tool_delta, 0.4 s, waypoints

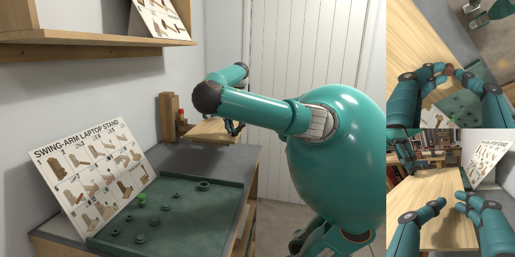R 72 299 1220, -32 26 -91, -94 1 34, 14, tips 0 -16 145, 12 15 146, -12 15 147. L 155 304 962, -6 100 5, 48 8 -87, 13, tips 0 15 145, 12 -17 147, -12 -13 145. Base. Camera 510, -1 29 96, 100 3 0

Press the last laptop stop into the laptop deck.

R503500499499500500499t500501500i500501500m500500500 L492500479500500500499t500500500i500502500m500500500 B499500500
